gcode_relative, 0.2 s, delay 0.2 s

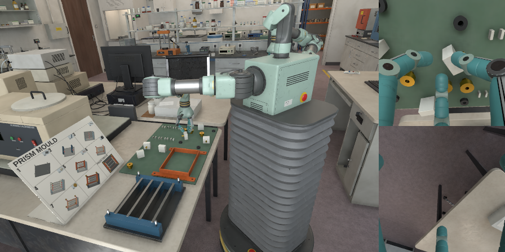R 285 -301 372, 0 0 -100, 72 70 0, 142, tips 0 -82 147, 71 41 147, -71 41 147. L 422 258 83, -1 0 -100, 40 91 0, 27, tips 0 22 146, 18 -11 146, -19 -11 146. Base. Camera -598 861 692, 76 -47 -44, -55 -84 -6

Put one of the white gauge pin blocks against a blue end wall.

T2 G91 G1 X1.1 Y-0.8 Z-1.2 A0.0 B0.0 C0.0 S27.8
